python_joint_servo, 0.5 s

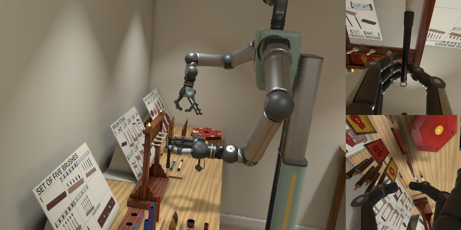R joints 50 55 -58 108 -84 -18 -27, 480 -264 244, 9 15 -99, -94 35 -3, 20, tips 0 -20 129, 23 103 129, 0 18 131, -23 103 129. L joints -3 68 -76 103 78 -1 -34, 439 406 260, 100 -2 -1, 2 100 -2, 10, tips 0 17 145, 23 -11 147, 0 -10 147, -23 -10 147. Torso joints 928. Base. Camera 260 1749 743, 13 -96 -25, -98 -16 9
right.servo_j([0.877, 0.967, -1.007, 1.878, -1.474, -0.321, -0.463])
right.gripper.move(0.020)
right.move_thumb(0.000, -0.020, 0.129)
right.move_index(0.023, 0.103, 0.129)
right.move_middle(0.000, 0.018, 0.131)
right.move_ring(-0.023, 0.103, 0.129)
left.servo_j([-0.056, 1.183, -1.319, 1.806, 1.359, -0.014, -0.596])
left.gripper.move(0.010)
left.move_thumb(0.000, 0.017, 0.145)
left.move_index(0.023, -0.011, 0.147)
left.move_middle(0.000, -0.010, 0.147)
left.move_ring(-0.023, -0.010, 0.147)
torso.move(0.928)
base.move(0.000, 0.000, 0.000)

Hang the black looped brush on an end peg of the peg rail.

right.servo_j([0.875, 0.968, -1.007, 1.877, -1.471, -0.321, -0.465])
right.move_thumb(0.000, -0.019, 0.129)
right.move_index(0.023, 0.102, 0.129)
right.move_middle(0.000, 0.018, 0.130)
left.servo_j([-0.069, 1.167, -1.279, 1.770, 1.336, -0.007, -0.598])
left.gripper.move(0.000)
left.move_thumb(0.000, 0.004, 0.139)
left.move_index(0.023, -0.003, 0.144)
left.move_middle(0.000, -0.004, 0.144)
left.move_ring(-0.023, -0.003, 0.144)
torso.move(0.929)
